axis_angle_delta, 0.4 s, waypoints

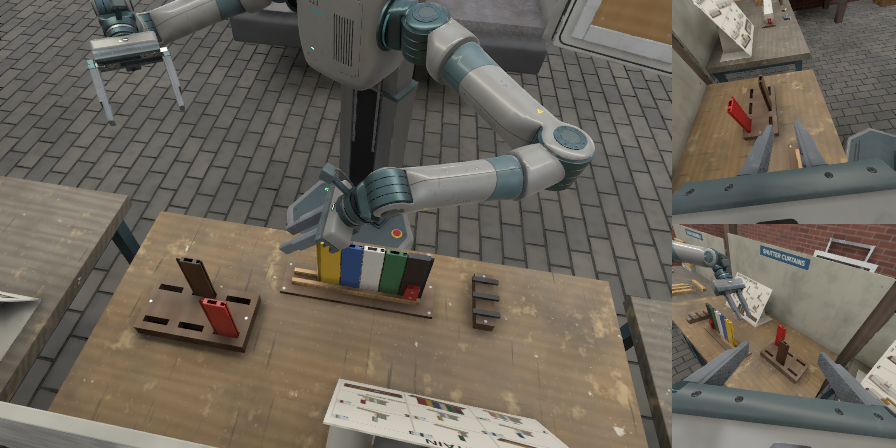R 637 -75 394, 40 79 -46, 90 -43 4, 128. L 609 295 244, 34 -62 -71, -87 -49 1, 38. Base. Camera 947 687 955, -48 -38 -79, -64 77 1

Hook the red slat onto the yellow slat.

right position: 0.0 0.0 0.0; rotation: 0.86 -0.24 0.44 0.1
left position: 16.6 -4.1 -0.2; rotation: 0.81 -0.05 0.59 0.8
base: 0.0 0.0 0.0
